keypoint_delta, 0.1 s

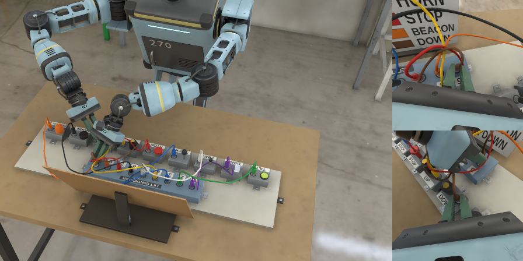R -322 1157 1130, 47 75 -47, -71 0 -71, 13. L -301 1158 1006, -40 76 -50, -77 1 63, 13. Base. Camera 1234, 3 71 71, 100 -4 0

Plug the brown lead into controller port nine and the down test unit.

R500515499489502494508502512 L500515499511502495491502511 B500500500
